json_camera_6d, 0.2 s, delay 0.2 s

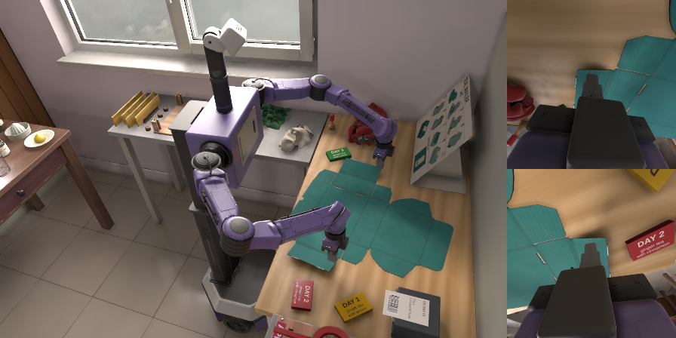R 278 311 1341, 7 78 62, -52 56 -64, 0. L 553 -17 1661, 13 70 70, -51 66 -55, 0. Base. Camera 1219, -11 -74 -66
{"right": {"position": [0.278, 0.311, 1.341], "rotation": [0.850, 0.278, -0.447, -0.521, 0.559, -0.644], "gripper": 0.000}, "left": {"position": [0.553, -0.017, 1.661], "rotation": [0.850, 0.285, -0.444, -0.510, 0.658, -0.554], "gripper": 0.000}, "base": [0.000, 0.000, 0.000]}

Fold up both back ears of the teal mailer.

{"right": {"position": [0.331, 0.324, 1.365], "rotation": [0.849, 0.274, -0.451, -0.524, 0.547, -0.653], "gripper": 0.000}, "left": {"position": [0.570, 0.039, 1.645], "rotation": [0.849, 0.277, -0.451, -0.506, 0.674, -0.538], "gripper": 0.000}, "base": [0.000, 0.000, 0.000]}
